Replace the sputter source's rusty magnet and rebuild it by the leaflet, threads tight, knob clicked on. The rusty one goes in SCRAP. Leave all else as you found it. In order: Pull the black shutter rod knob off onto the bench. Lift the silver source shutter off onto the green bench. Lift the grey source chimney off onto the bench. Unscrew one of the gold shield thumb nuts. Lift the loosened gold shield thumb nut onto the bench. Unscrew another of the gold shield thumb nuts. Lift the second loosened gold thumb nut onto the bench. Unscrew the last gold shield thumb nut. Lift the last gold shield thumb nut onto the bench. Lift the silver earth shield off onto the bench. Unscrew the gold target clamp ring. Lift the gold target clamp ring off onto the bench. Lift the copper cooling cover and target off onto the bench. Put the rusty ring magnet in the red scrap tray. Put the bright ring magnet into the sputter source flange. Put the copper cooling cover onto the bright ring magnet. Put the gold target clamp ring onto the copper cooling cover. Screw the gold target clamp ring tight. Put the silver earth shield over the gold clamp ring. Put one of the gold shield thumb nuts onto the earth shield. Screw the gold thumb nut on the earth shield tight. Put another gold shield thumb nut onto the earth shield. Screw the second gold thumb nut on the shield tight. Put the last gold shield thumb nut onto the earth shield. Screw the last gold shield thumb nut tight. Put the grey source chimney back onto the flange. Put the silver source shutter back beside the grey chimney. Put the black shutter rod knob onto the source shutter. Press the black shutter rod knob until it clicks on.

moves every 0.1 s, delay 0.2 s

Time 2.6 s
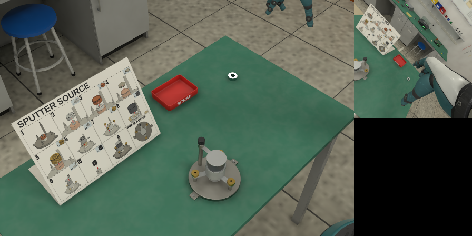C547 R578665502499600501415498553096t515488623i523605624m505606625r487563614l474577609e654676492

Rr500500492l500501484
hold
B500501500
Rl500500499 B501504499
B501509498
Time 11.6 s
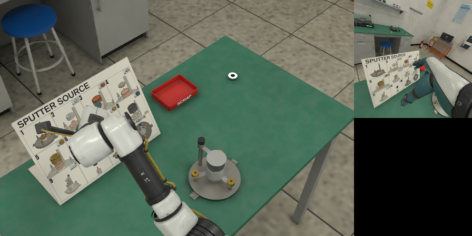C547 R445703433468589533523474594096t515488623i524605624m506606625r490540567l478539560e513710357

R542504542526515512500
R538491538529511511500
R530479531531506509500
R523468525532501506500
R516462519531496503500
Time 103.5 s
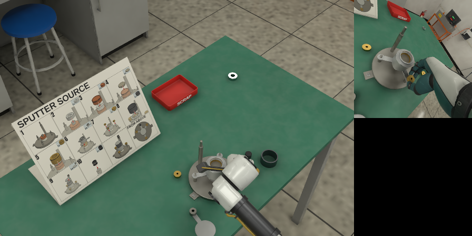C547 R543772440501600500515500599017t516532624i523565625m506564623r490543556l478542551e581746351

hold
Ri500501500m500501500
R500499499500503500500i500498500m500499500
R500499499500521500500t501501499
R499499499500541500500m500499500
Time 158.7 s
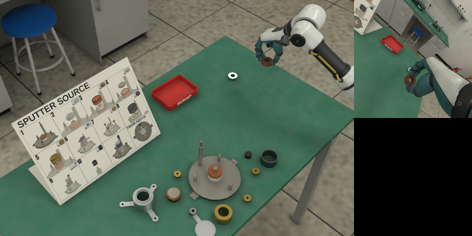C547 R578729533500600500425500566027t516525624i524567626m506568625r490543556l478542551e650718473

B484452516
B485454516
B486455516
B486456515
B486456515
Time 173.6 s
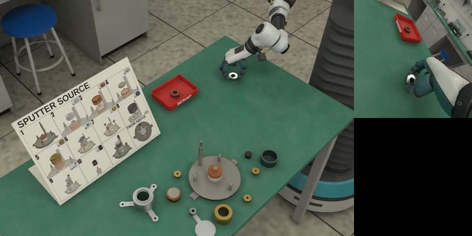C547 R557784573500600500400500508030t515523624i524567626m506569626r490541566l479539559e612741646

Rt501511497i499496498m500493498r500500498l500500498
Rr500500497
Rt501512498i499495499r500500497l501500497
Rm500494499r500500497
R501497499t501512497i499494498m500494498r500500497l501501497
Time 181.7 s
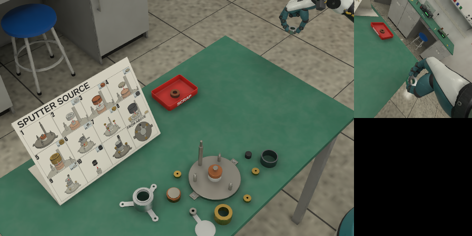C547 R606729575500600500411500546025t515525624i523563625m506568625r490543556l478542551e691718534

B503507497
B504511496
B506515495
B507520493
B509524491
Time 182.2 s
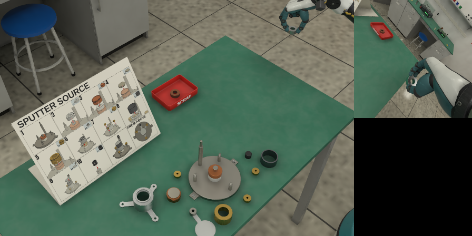C547 R605729574500600500412500547025t515525624i523563625m506568625r490543556l478542551e690718532

B510527490
B512531489
R501498499 B513535487
Ri500497499m500490496 B514538486
B516541485
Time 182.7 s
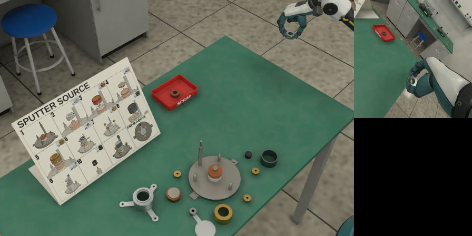C547 R602729567500600500413500550025t515525624i523563625m506568625r490543556l478542551e685718522

B518545483
B519548482
B520551481
B521553480
B522556479
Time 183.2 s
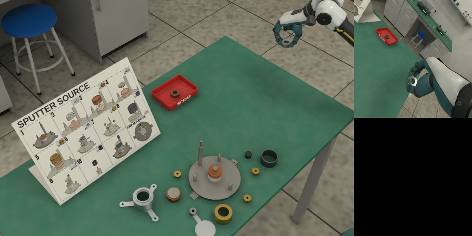C547 R595729554500600500416500555025t515525624i524563624m506568625r490543556l478542551e676718505

B523559479
B524561478
B524563477
B525564476
B526566475
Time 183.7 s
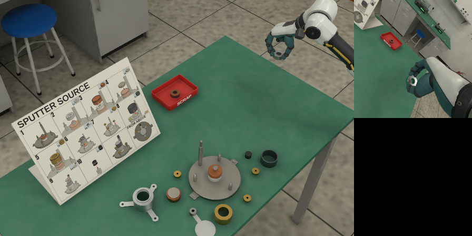C547 R586729538500600500421500561025t515525624i524563624m506568625r490543556l478542551e662718482

B527567475
B528570474
B528570474
B528571474
B527570474
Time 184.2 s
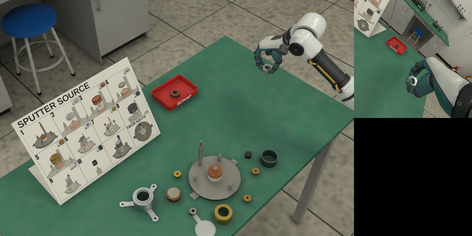C547 R573729521500600500427500568025t515525624i524563624m506568625r490543556l478542551e644718458

B528572473
B528572473
B528572474
B528572474
B529573475
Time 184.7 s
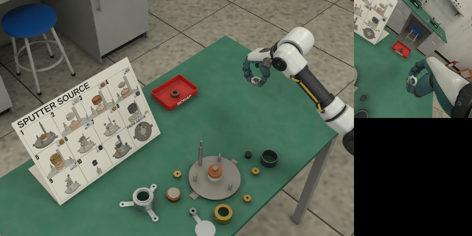C547 R563728505499600499434499576025t515525624i524563624m506568625r490543556l478542551e621718433

B528571475
B527566475
B526563475
B525562475
B524562476
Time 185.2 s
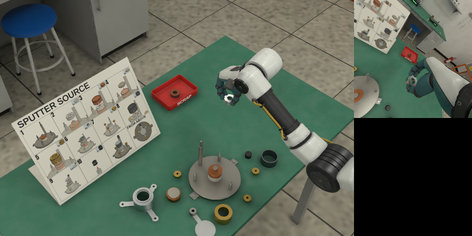C547 R540729487500600500442500581025t515525624i524563624m506568625r490543556l478542551e598718412

B525562476
B523560478
B520557479
B519552482
B520550483
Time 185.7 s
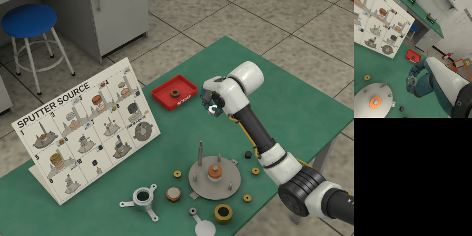C547 R527727473499600501449499586025t515525624i524563624m506568625r490543556l478542551e577720395

B519548484
B518545485
B516540485
B514534486
B512531487
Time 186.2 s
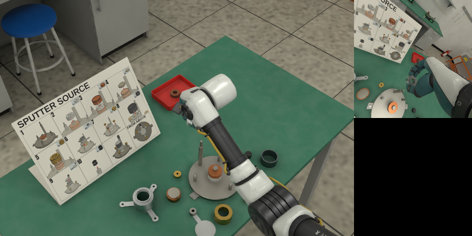C547 R510729465500600500455500589025t515525624i524563624m506568625r490543556l478542551e557717384

B511529488
B509526490
B508523492
B507518494
B506513495
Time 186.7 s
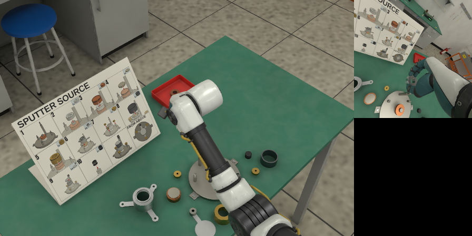C547 R503728460500600500459500591025t515525624i524563624m506568625r490543556l478542551e544719376

B504510496
B502506498
Rt502516496i499498500m499489496
hold
hold
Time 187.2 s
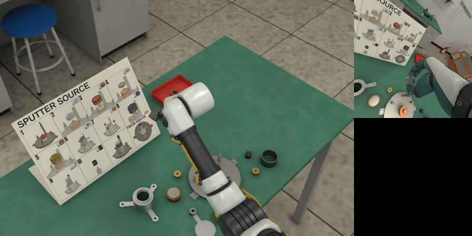C547 R499729459500600500460500592025t515525624i524563624m506568625r490543556l478542551e539719374

hold
hold
hold
Rt499515496i500496499
hold
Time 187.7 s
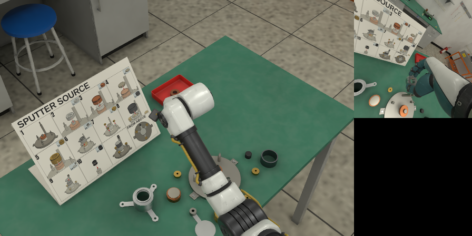C547 R499729459500600500460500592025t516526624i523564625m505568625r490543556l478542551e539718373

hold
B499499502
B497496507
B496493511
B497494509
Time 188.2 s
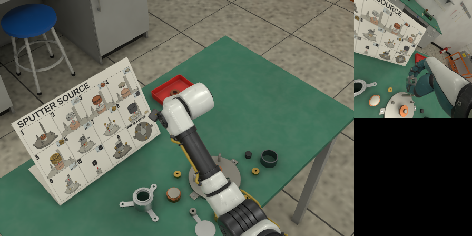C547 R499729459500600500460500592025t516525624i524563625m505568625r490543556l478542551e539718373

hold
hold
R496497497
hold
hold
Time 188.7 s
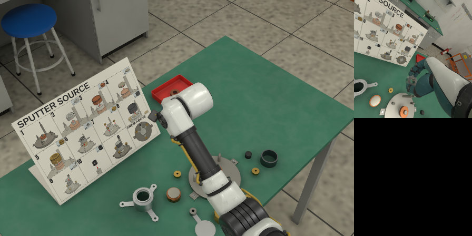C547 R497729458500600500458500591025t516525624i524563625m505568625r490543556l478542551e539718374

Rt498515496
hold
hold
hold
R501499498500501500500
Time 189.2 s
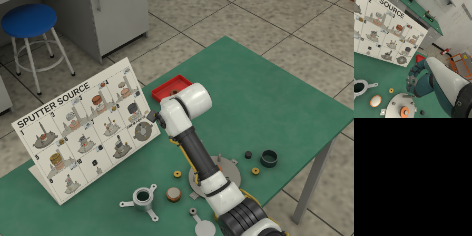C547 R497729458500600500458500591025t515525624i524563625m505568625r490543556l478542551e539718374

R508504497500504500500
R518510496500508500500
R528519494500513500500
R536525493500517500500
R540528492500519500500
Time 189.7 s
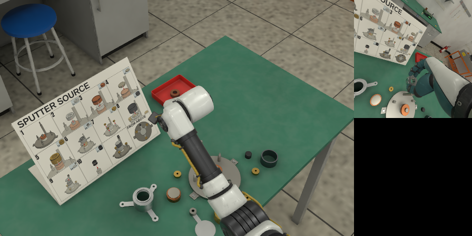C547 R500732458500600500463500593025t514525624i524563625m505568625r490543556l478542551e542721373

R540528492500519500500
R540530492500519499500
R538533493500518499500
R530537494500514499500
R520538496500510500500
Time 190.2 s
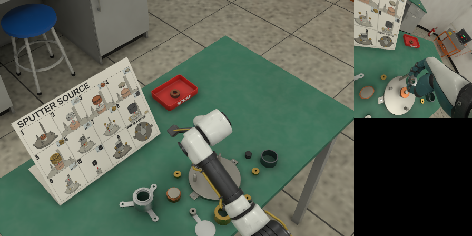C547 R518745455499600500492500600025t514525624i524563625m505568625r490543556l478542551e557734367

R510533497
R503524498
R500512498
hold
hold
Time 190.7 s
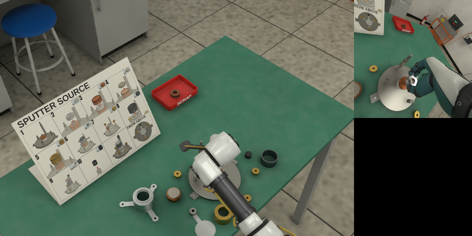C547 R530765453500600500511500599025t514525624i524563625m505568625r490543556l478542551e565740361

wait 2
R499499499
R498500499501501499500
R498501499
R499502499
R500503499
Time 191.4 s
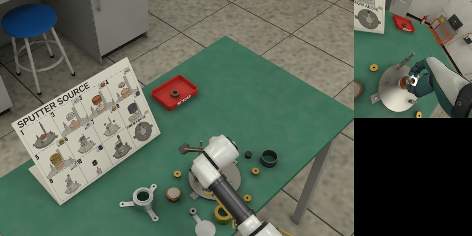C547 R530767453500600500512500599025t514525624i524563625m505568625r490543556l478542551e564740360

R500503499
R500503499t501515496
R500503499
R500504499
R500503499
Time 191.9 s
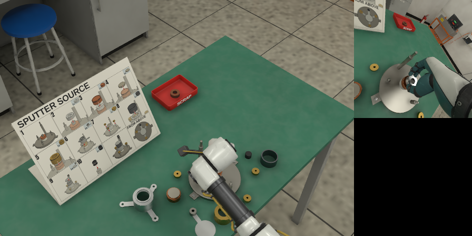C547 R530769454501600500512499599025t515525624i524563625m505568625r490543556l478542551e564740360

R500502498
hold
hold
R500499499t499512497i499498499m501491497
Rt500504499i500499500m500497499
Rt500499500i500501500m500501500
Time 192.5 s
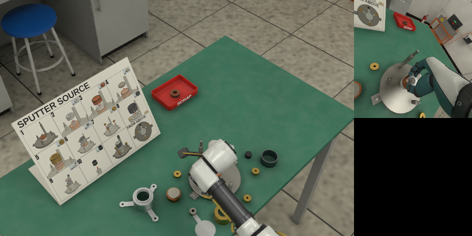C547 R529771454501600501512499599025t515525624i524563625m505568625r490543556l478542551e564741359

Rt500497500i500503500m499503500
Rt500496500i500505500m500505500
Rt500491500i500513500m500510500r500498504l501498503
Rt500493500m501506500r500499504l500499503
R500497498t500496500r500498507l501498505
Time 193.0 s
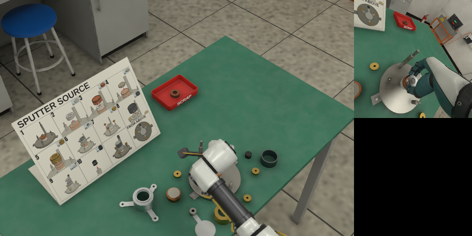C547 R530771454501600500512500599032t515522624i524566625m505571625r490543556l478542551e564741359

R500495498t500496500i500506500m500504500l500499503
R500487499r500500503
R498479497r500500502l500500502
R490481486500499500500r500500502
R479490474499498500500i500501500r500500502
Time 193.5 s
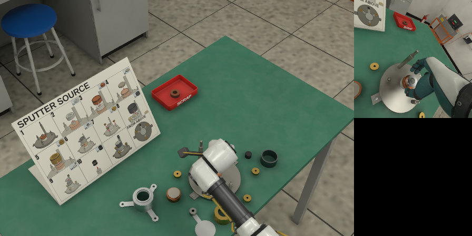C547 R530770454501600501512499599052t515513624i524580625m506581625r490540563l478540556e564740360

R468499467499497500500l501500501
R461503466500496500500l501500501
R455505474500496500500
R451506483500496501500l500500501
R457511491
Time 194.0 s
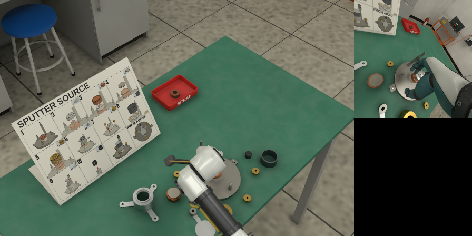C547 R518766442500600500508500600054t515512624i524582625m506582625r490540566l479539559e555744352

R466517494500498500500
R481519497
R492516498
R499510498
hold
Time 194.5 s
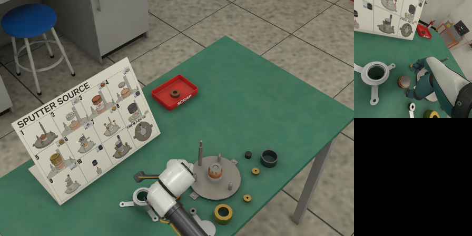C547 R498773437500600500503500600054t515512624i524582625m506582625r490540566l478539559e541742346

hold
hold
hold
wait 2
R500505499
R499512499t500505500i500495500m500496500
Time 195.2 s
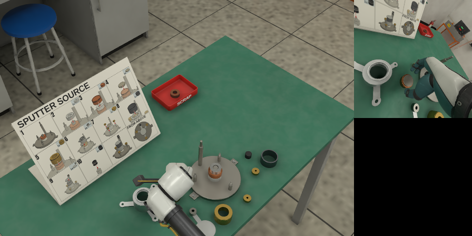C547 R498776436500600500503500600054t515512624i524582625m506582625r490540566l478539559e541742346

R499516499
R500514499t500505500i500495500m500496500
R500508499t500504500i500495500m500496500
Rt500503500i500495500m500496500
Rt500503500i500496500m501496500
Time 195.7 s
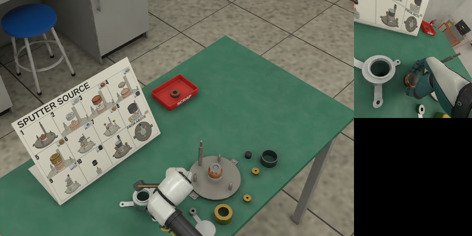C547 R498783437500600500503500600044t515517624i524576625m506577625r490540566l478539559e541743345

Rt500499500i500501500m501496500
Rt500505500i499498500m500499500
Rt501512498i499494499m499497499r500500497l500500498
Rt501518496i499492498m499494498l501500497
Rt501517497m500493498r500500497
Rt501517497i499490499m500492498r500500497l501501498
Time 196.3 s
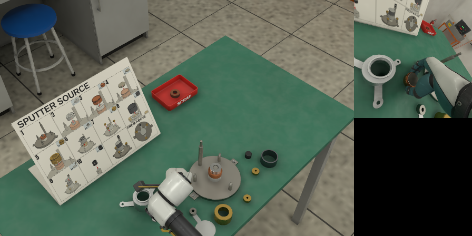C547 R498783437500600500503500600039t515520624i524573625m506574625r490540564l478540558e541743345

Ri499490499l501500498
Rr500500497l500500498
Rm500492498l500500498
R500492498r500501497l500500498
R500482498
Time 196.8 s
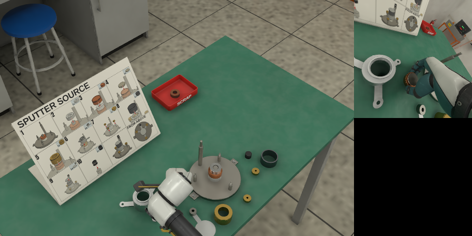C547 R498783437500600500503500600038t515520624i524573626m506574625r490540560l479540555e541743345

R503470500r500501498l500501498
R508461503
R520463509500501500500
R535473516500503500500r500501499l500501499
R547483522500503500500
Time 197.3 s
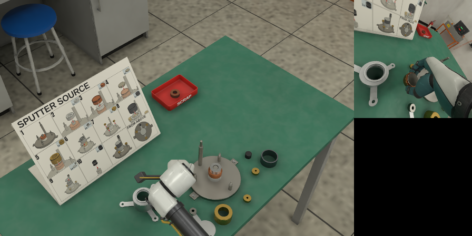C547 R499774437500600500503500600038t515520624i524573626m506573625r490541557l478541552e541742347

R549487523500503500500
R548488522500504500500
R544489519500504500500
R534495515
R518503508500501499500
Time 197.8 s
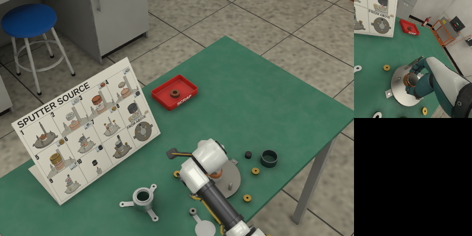C547 R523764449499600500510500600038t515520624i524573626m506573625r490542556l478542551e557741357

R507507502500501499500
hold
hold
hold
hold
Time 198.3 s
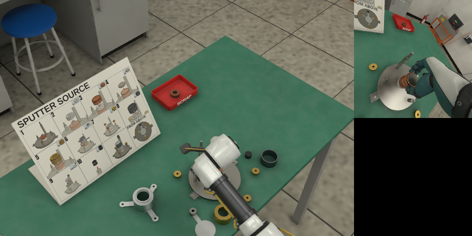C547 R531766453500600500511500599038t515520624i524573626m506573625r490542556l478542551e565740360

R500498499
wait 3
R500498498
R500500498501500501500
R500502499
R500503499
R500502499
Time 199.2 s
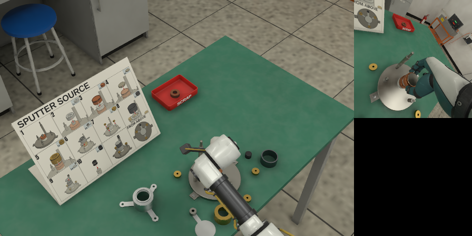C547 R531767453500600500512500599038t515520624i524573626m506573625r490542556l478542551e566740360

R500502498
R500502499
R500503499
R500502499
R500502498
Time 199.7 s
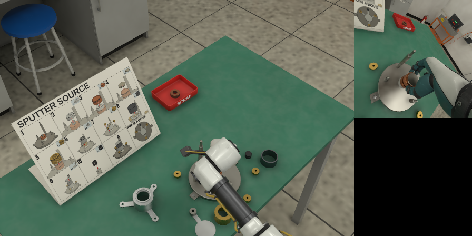C547 R531769453499600500512500599038t515520624i524573626m506573625r490542556l478542551e566741359

R500501498
hold
hold
Rt500509499i500495499m500496499
R500498499t500499500i500499500m500499500
Rt500498500i500502500m500502500
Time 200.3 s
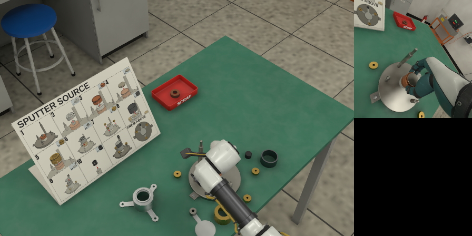C547 R531771453499600500512500599038t515520624i524573626m506573625r490542556l478542551e566741359

Rt500496500i500504500m500504500
Rt500493500i500510500m500509500r500499502l500499501
Ri500508500m500506500r500497503l500500503
Ri500504500r500499506l500499503
R500497499t500496500i500503500m500503500r500500504l501498506
R500490498t500496500i500503500m500504500r500499503
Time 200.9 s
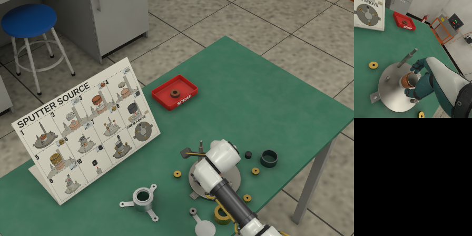C547 R531771453499600500512500599055t515512625i524582626m506582625r490540559l478541553e566741359

R500480498r500500502
R500471498r500500502l500500502
R500467495r500500502
R501478482500499500500r500500502
R503494466499498500500
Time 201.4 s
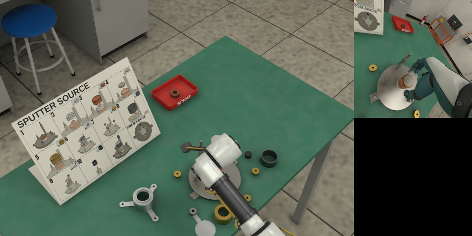C547 R531763453499600501512499599062t515508625i524585626m506585625r490540564l479539559e566740361

R505506455499497499500
R506509451500496499500
R505512450500496500500
R505513451499497500500
R504517460499497500500
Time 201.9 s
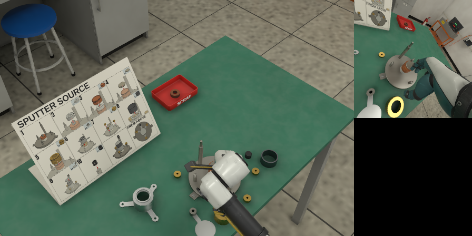C547 R533762434500600501507499600062t515508625i524585626m506585625r490540566l478539559e573746351

R503521471
R501521483
R500517493
R499510498
hold
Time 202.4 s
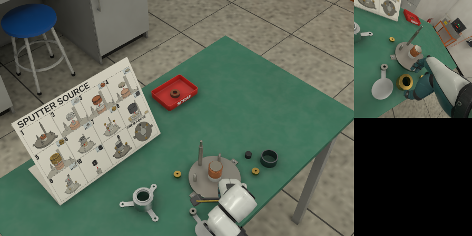C547 R535772418500600500503500600062t515508625i524585626m506585625r490540566l478539559e579752334

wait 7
R499499500
hold
hold
hold
R499505500500499500500
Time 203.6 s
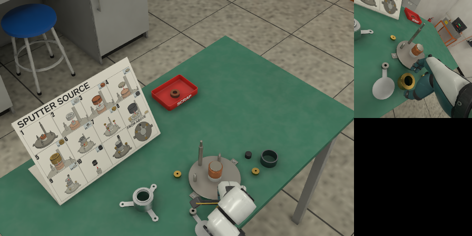C547 R535774418500600500503500600062t515508625i524585626m506585625r490540566l478539559e579753332

R499511500t500504500i500496500m500495500
R500513500
R500511499t500504500i500496500m500495500
R499506499t500504500i500495500m501495500
R499501499t500504500i500495500m501495500
